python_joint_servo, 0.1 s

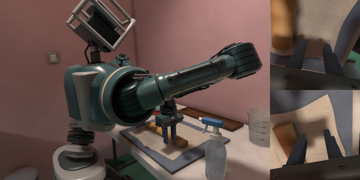R joints 110 36 -122 140 -94 65 9, 266 -128 810, -1 0 -100, -100 -3 1, 33. L joints 105 30 -117 139 -96 68 19, 257 98 806, 0 0 -100, -100 -3 0, 33. Torso joints 293. Base. Camera -190 -674 1209, 48 85 -23, 86 -51 -9
right.servo_j([1.920, 0.627, -2.133, 2.446, -1.646, 1.131, 0.150])
right.gripper.move(0.033)
left.servo_j([1.831, 0.521, -2.042, 2.428, -1.681, 1.179, 0.331])
left.gripper.move(0.033)
torso.move(0.293)
base.move(0.000, 0.000, 0.000)

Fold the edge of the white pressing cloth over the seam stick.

right.servo_j([1.877, 0.593, -2.178, 2.471, -1.714, 1.101, 0.222])
left.servo_j([1.774, 0.486, -2.075, 2.448, -1.747, 1.165, 0.401])
left.gripper.move(0.032)
torso.move(0.291)
